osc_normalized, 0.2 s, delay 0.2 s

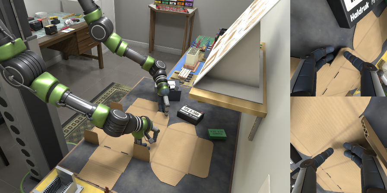R 608 -40 25, 21 31 -93, -53 -76 -37, 24, tips 0 -21 145, 12 20 146, -12 20 146. L 601 180 26, 29 -41 -86, 50 -70 51, 24, tips 0 21 146, 12 -20 146, -12 -20 146. Base. Camera 814 -631 691, -30 77 -57, 92 39 3

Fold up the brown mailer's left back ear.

[0.000, 0.000, 0.000, 0.000, 0.000, 0.000, 0.40, 0.000, 0.000, 0.000, 0.000, 0.000, 0.000, 0.000, 0.000, 0.000, -0.003, -0.044, 0.081, 0.000, 0.000, 0.000, 0.62, 0.000, 0.000, 0.000, 0.000, 0.000, 0.000, 0.000, 0.000, 0.000, 0.000, 0.000, 0.000]
